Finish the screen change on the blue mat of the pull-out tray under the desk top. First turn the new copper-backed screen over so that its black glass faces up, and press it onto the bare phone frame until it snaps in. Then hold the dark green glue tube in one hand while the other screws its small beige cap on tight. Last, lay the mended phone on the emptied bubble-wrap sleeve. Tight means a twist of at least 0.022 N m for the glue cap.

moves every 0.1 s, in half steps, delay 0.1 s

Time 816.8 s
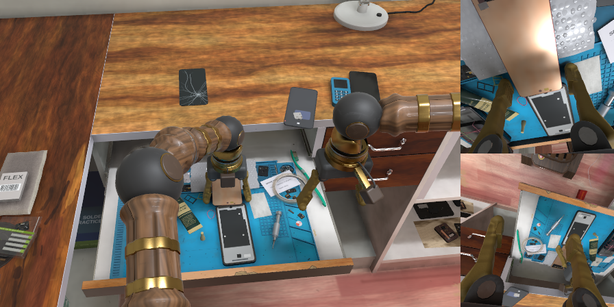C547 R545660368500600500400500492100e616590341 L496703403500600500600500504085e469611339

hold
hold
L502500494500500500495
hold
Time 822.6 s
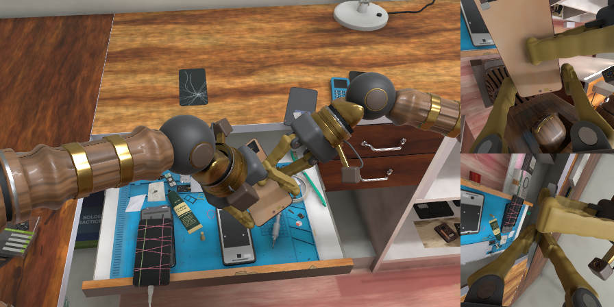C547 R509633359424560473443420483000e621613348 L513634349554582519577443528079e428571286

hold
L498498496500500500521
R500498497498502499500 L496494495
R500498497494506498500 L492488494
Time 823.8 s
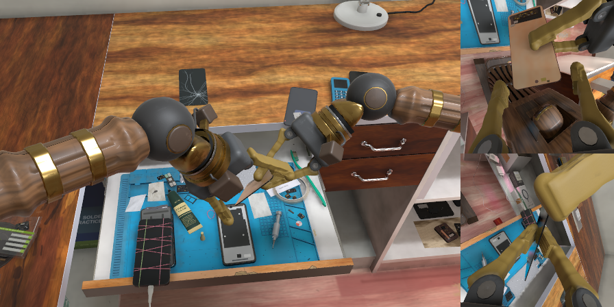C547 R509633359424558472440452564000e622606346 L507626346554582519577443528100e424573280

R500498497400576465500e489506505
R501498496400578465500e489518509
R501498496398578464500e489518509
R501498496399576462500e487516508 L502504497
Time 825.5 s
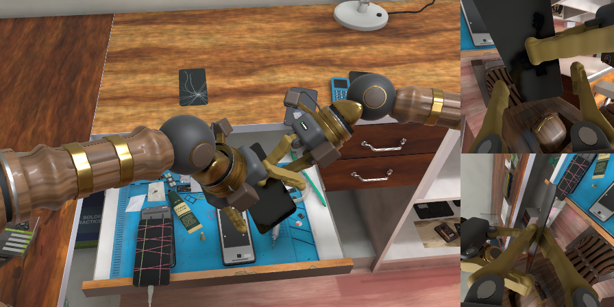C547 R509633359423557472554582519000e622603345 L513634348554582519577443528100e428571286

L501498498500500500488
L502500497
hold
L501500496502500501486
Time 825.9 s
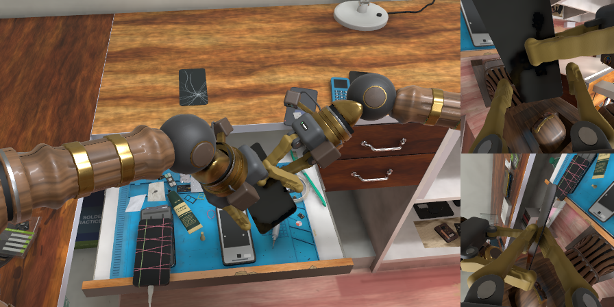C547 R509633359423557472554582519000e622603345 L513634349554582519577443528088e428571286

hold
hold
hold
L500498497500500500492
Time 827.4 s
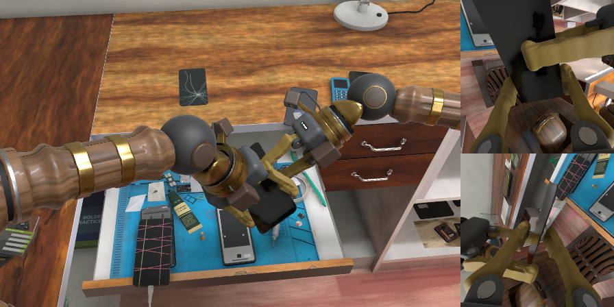C547 R509633359423557472554582519024e622603345 L513635349553582519577443528069e428570286

R506496499
R513490502
R533474509500500500503
R558454519
R574442524508496503500 L501502498
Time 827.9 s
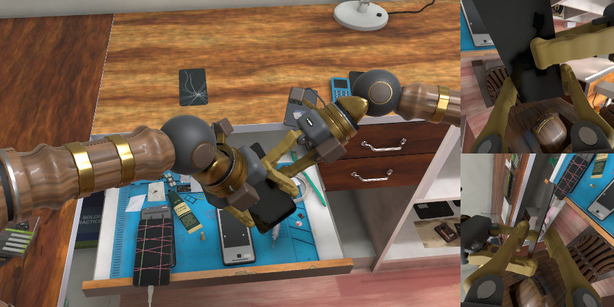C547 R512630360423557472554582519027e623603345 L513635349553582519577443528069e428570286

R576440525520486507500 L499512502499502504500
R563452518541470515506 L493536513497504510500
R543466512562454523500 L484566526496506522500
R527480507579440530505 L479594536493510530500e553508595
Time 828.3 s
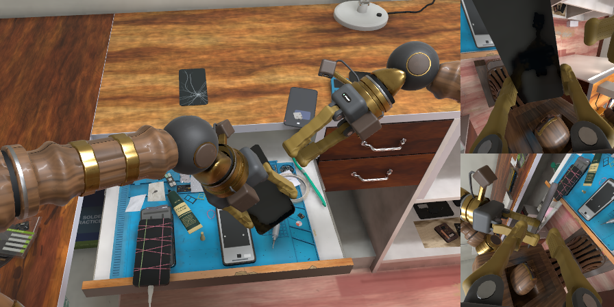C547 R524621364423557472547581536033e631603342 L513638350551584518580446527069e429570287

R515488503588432531500 L475612546493512537500e565514608
R512490501593430535505 L472622549492514539500e574524617
R510490500593430535500 L471626551492514539500e582532618
R512490501592432534505 L472626549492514539500e585542618
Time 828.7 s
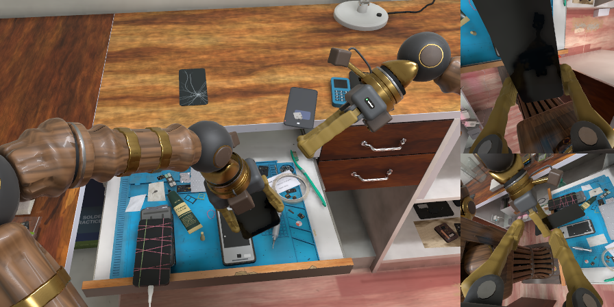C547 R527619365423557472510554583043e632608343 L508657358534593511591464523069e439570300

R512490501585436532500 L472624549492514539500e588556615
R507494500570448526500 L473620547492512539500e585566608
R506496499549464518500 L476612544493512534500
R502496497527480510500 L479596536493510530500
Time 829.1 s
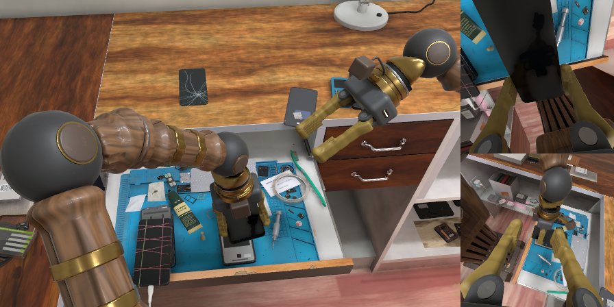C547 R528618366423557472472509596048e632613344 L504678367513599503598486516069e453576317

L483576527496508522500
L490548517499506514500
L495524506
hold
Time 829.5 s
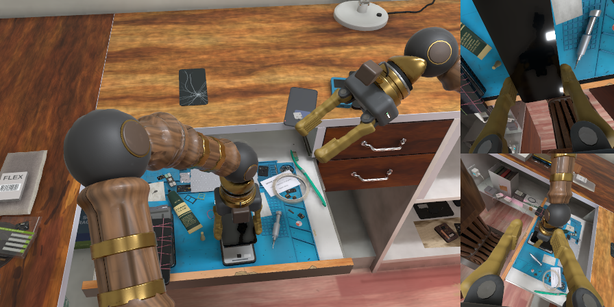C547 R529618366423558472466500594048e632614344 L501691372501600500599499512069e463583326

hold
hold
L500506493
L501516488
L501530481
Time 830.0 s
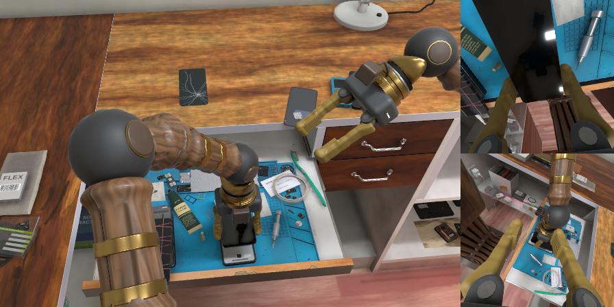C547 R529618366423558472466501594048e632614344 L501691372500600500599500512069e464584327

L502536480
L503536482
L501530488
L500524493
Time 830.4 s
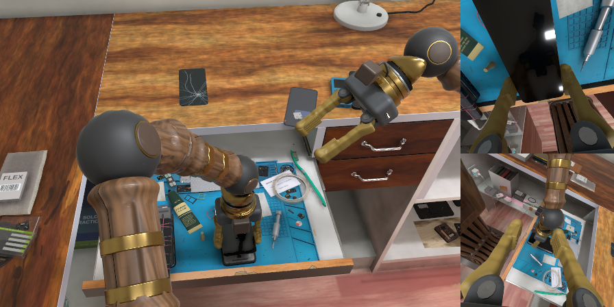C547 R529618366423558472466501594048e632614344 L501697370500600500599499512069e465585329

L501520496
L501514496
L500510497499500502510
L500504497499500502503
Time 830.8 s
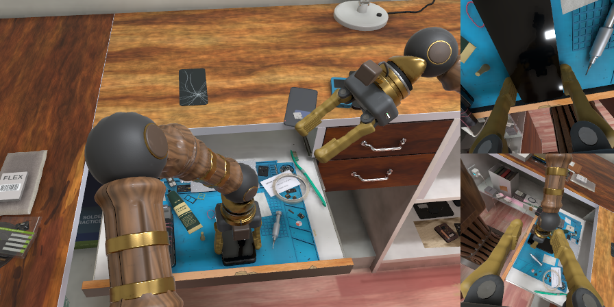C547 R529618366423558472466501594048e632614344 L501701369500600500599500512069e467587330

L500504497500500500511
hold
hold
hold
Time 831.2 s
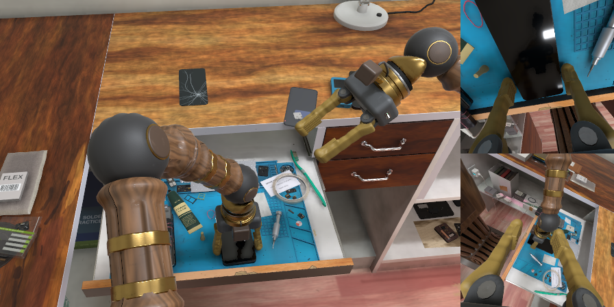C547 R529618366423558472466501594048e632614344 L501702369500600500599500512080e467588330

hold
L502494497
L502490497
L502478501e487518508
L498472506e484518506
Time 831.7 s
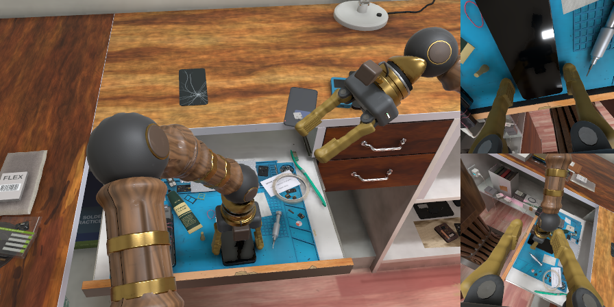C547 R529618366423558472466501594048e632614344 L501701369500600500599500512080e467588330

L496472519e484524508
L497480532e489534515
L495488541e494544523
L495496541500500500470e499550526
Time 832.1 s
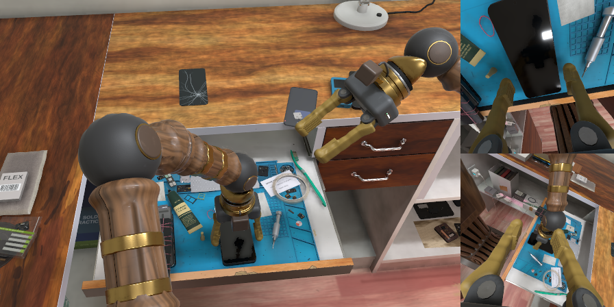C547 R529618366423558472466501594048e632614344 L501697373500600500599500512080e465587329

L497502532e502548524
L499506519502500501465e505542521
L500512507
L500514500
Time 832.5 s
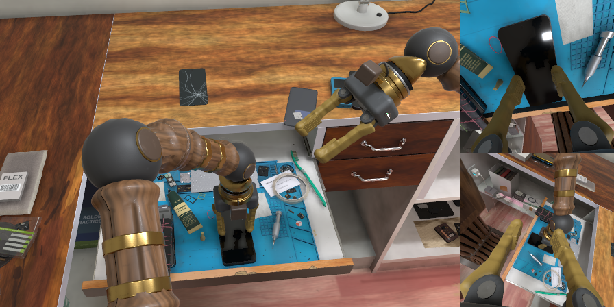C547 R529618366423558472466501594048e632614344 L500698379500600500599500512044e464591331

L500514497
L500510497
L500506497
hold
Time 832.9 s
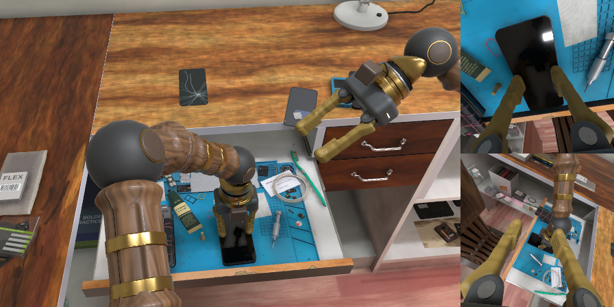C547 R529618366423558472466501594048e632614344 L500700379500600500599500512044e465592332

hold
L500504497
L500506497
L500510497
L500514497
L500518497
L501522496
L501524496
L501524496
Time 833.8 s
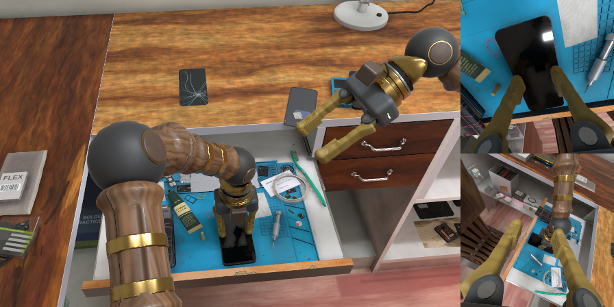C547 R529617366423558472466500594048e632614344 L500700379500600501599500512044e465593332

L500524497
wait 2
L500510497
L498496499
L485476507502496501500
L467454518504488501500
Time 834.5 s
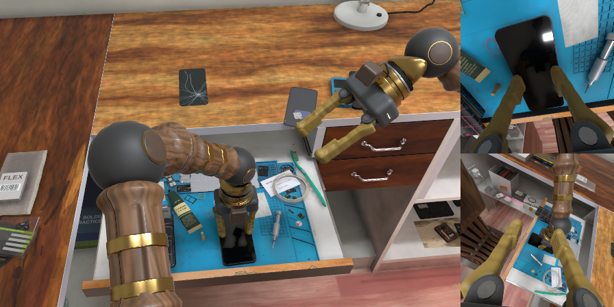C547 R529618366423558472466501594048e632614344 L500700379500600500599500512044e465593332

L435444539509476504500
L406450558512468504497e462516498
L387468572514462505500e462532505
L381482577515458506494e466548513
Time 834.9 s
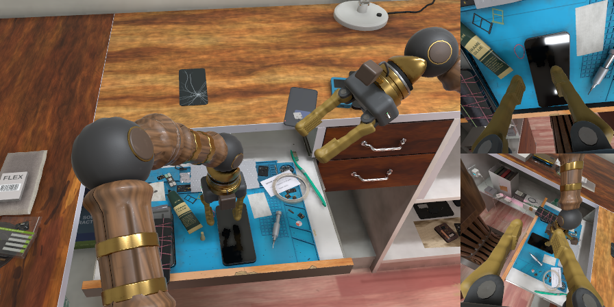C547 R529618366423558472466500594048e632614344 L492693385498600504597501523042e461589329

L384496572515458506500
L391506567514462508500
L409510555513468507500
L428508542511476505500
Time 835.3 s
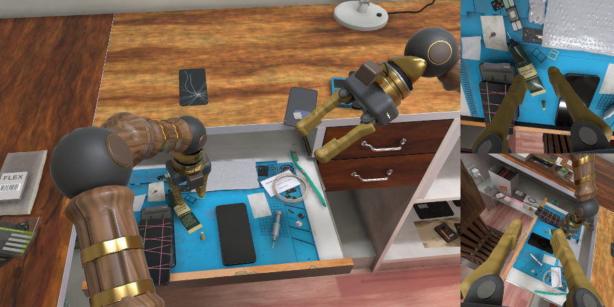C547 R529618366423558472466501594048e632614344 L472692398494599511589501545036e455593329

L459504522
L481500509504494501497
hold
hold
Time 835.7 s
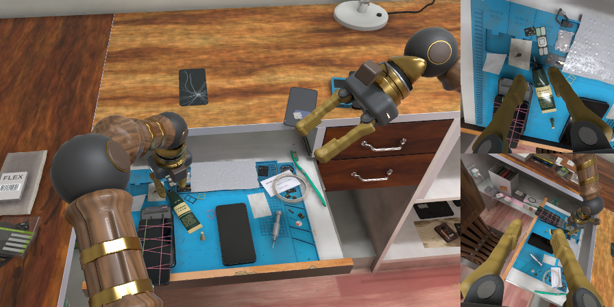C547 R529618366423558472466501594048e632614344 L463693404491599514584500554035e454596330

hold
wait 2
L500506497
L500514500
L499526502
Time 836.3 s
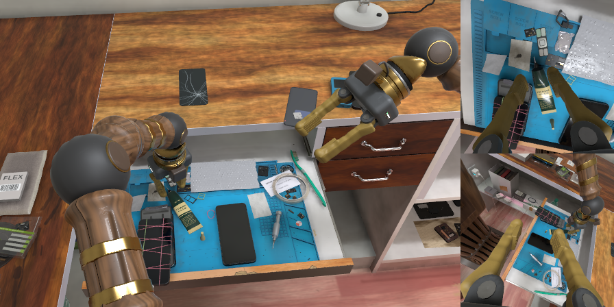C547 R529618366423558472466501594048e632614344 L463693405491599515584500554033e454596330

L499532502502502501500
L501534498
L500530497
L501520496
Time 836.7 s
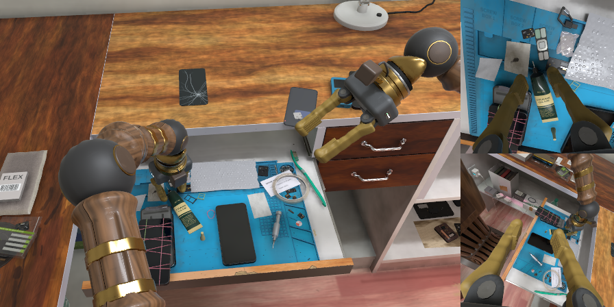C547 R528618366423558472466501594048e632614344 L463699405491598515584500554033e455600332

L501510496
L501502496
hold
hold
L501498496500500500491
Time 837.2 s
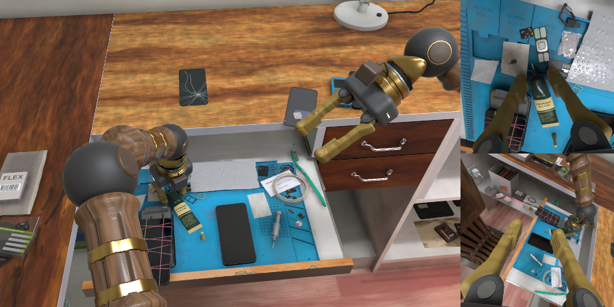C547 R529618366423558472466501594048e632614344 L463701405491598515584500554033e455602333

hold
hold
hold
L501498496500500500495
